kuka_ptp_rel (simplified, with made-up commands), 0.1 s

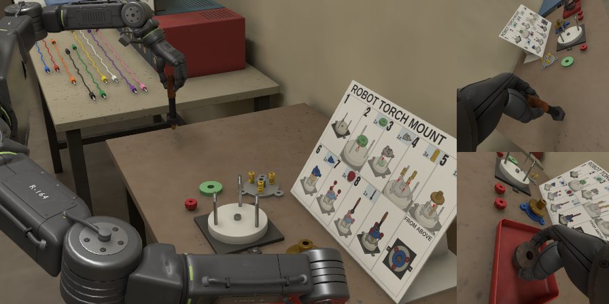R joints 65 59 -74 60 118 -62 -72, 562 -396 33, 0 0 -100, 50 86 0, 48, tips 13 8 105, 20 69 105, 5 68 105, -9 36 47, -18 35 43. L joints 101 87 -98 109 104 -58 -21, 463 359 190, 0 0 -100, -76 65 0, 15, tips 13 -24 105, 18 -53 106, 4 -50 105, -10 -45 102, -23 -46 92. Torso joints 706. Base. Camera 260 -1041 715, 22 86 -46, 97 -25 -2

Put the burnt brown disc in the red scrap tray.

R: PTP_REL {A1 -0.48, A2 -0.36, A3 0.12, A4 -0.51, A5 0.07, A6 0.27, A7 -0.46}
R: GRIP(33.5)
L: GRIP(0.0)
